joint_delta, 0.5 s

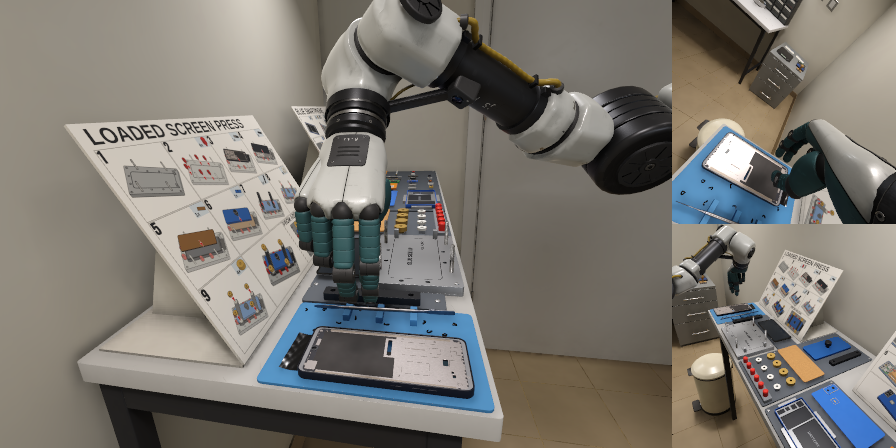R joints 51 45 68 65 -96 -51, 554 -492 86, 1 0 -100, 73 68 0, 19, tips 15 29 124, 23 63 125, 6 63 125, -10 40 66, -21 39 60. Torso joints 273. Base. Camera 731 -253 240, -51 -81 -31, -84 55 -6

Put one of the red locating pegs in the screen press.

R502499497498500499499t500501500i500501500m500500500r500500500l501500500 B528512412
